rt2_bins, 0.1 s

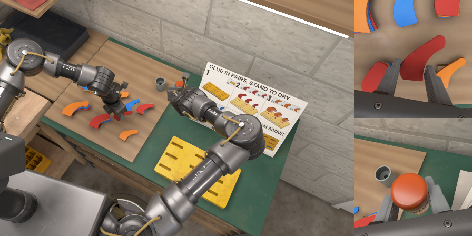R 680 -198 159, 72 25 -64, 33 -94 0, 39. L 511 39 75, 0 0 -100, -47 -88 0, 38. Base. Camera 75 -356 1116, 43 12 -90, 29 -96 1

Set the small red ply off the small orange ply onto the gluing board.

0 128 128 128 128 128 128 188 128 128 124 128 128 128 181 128 128 128
